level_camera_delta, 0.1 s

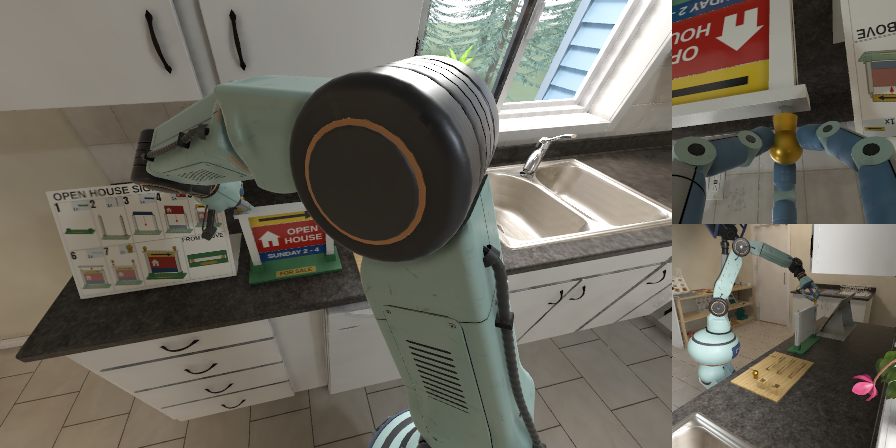R -234 360 499, 3 74 67, -83 -36 43, 19, tips 0 -17 146, 17 9 146, -14 9 146. Base. Head -37 41. Camera 634, 0 66 75, 100 0 0

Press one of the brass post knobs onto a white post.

R500504499500500500485t500524486i471484479m528482480 B500500500 E501500
